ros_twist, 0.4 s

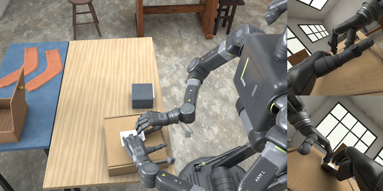R 473 -17 102, 71 7 -70, 69 14 71, 18, tips 14 29 125, 21 62 125, 4 63 125, -13 63 122, -27 65 109. L 498 36 65, 14 -53 -84, -28 79 -55, 44, tips 123 -19 41, 21 -78 125, 4 -79 125, -13 -78 121, -29 -103 103. Base. Camera 509 689 1088, -4 -69 -73, -100 7 0

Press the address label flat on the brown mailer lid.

right_twist: {linear: {x: -0.001, y: 0.001, z: 0.001}, angular: {x: 0.00, y: 0.00, z: 0.00}}
right_gripper: {position: 0.017}
right_thumb: {thumb_x: 0.002, thumb_y: 0.000, thumb_z: -0.002}
right_index: {index_x: 0.000, index_y: 0.000, index_z: 0.000}
right_middle: {middle_x: 0.000, middle_y: 0.000, middle_z: 0.000}
right_ring: {ring_x: 0.000, ring_y: 0.000, ring_z: 0.000}
right_little: {little_x: 0.000, little_y: 0.000, little_z: 0.000}
left_twist: {linear: {x: 0.000, y: 0.000, z: -0.015}, angular: {x: 0.00, y: 0.00, z: 0.00}}
left_gripper: {position: 0.041}
left_thumb: {thumb_x: 0.000, thumb_y: 0.000, thumb_z: 0.000}
left_index: {index_x: 0.000, index_y: 0.000, index_z: 0.000}
left_middle: {middle_x: 0.001, middle_y: 0.014, middle_z: 0.006}
left_ring: {ring_x: 0.000, ring_y: 0.000, ring_z: 0.000}
left_little: {little_x: 0.000, little_y: 0.000, little_z: 0.000}
cmd_vel: {linear: {x: 0.000, y: 0.000}, angular: {z: 0.000}}
